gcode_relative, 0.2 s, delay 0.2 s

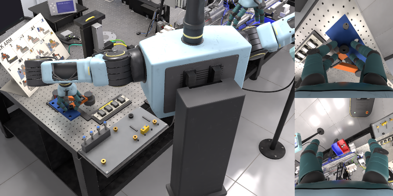R 290 -347 496, 0 0 -100, 0 100 0, 112, tips 19 -66 131, 19 66 131, -19 66 131, -19 -66 131. L 442 400 113, 0 0 -100, 16 99 0, 30, tips 19 23 131, 19 -23 131, -19 -22 131, -19 23 131. Base. Camera -758 396 1180, 71 -22 -67, -30 -95 0

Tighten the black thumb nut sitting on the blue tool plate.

T2 G91 G1 X1.7 Y6.5 Z0.2 A-0.1 B0.0 C16.9 S27.6
T2 M100 (thumb) 0.0 -3.6 0.2
T2 M100 (index) 0.0 3.5 0.0
T2 M100 (middle) 0.0 2.8 -0.1
T2 M100 (ring) 0.0 -2.8 0.2
